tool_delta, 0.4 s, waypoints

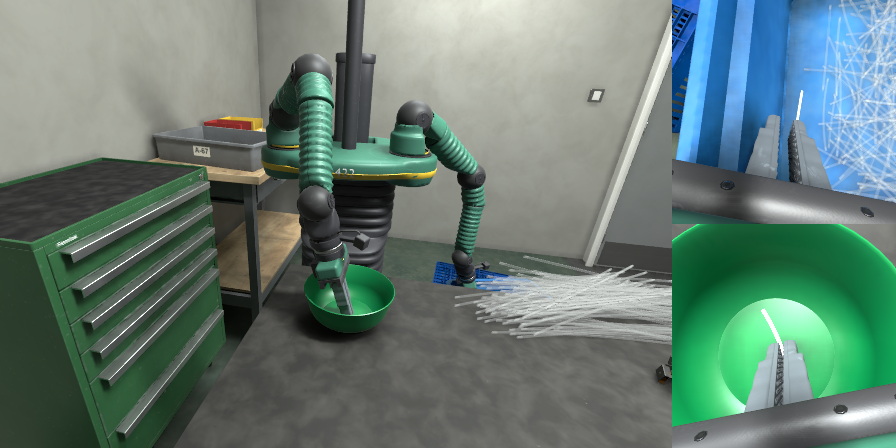R 43 488 642, 28 96 -5, -19 0 -98, 3. L 610 845 1218, 43 87 24, -6 30 -95, 12. Base. Camera 1310, 1 39 92, 100 -4 0

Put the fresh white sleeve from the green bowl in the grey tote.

R504501483500500500497 L509498480 B500500500
